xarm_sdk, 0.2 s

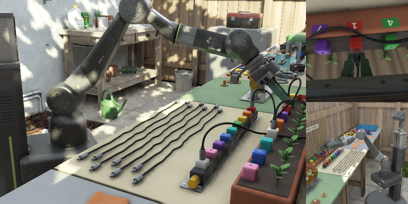R 642 -522 124, 44 -56 -70, 78 62 0, 12. Base. Camera -136 -1300 405, 38 88 -28, 92 -39 1
arm.set_servo_cartesian([642.5, -521.5, 124.4, -179.9, 45.8, 128.5])
arm.set_gripper_position(92)
base.move(0.0, 0.0, 0.0)

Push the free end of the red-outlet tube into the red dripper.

arm.set_servo_cartesian([641.1, -521.0, 100.9, -179.8, 44.8, 128.5])
arm.set_gripper_position(0)
base.move(0.0, 0.1, 0.0)
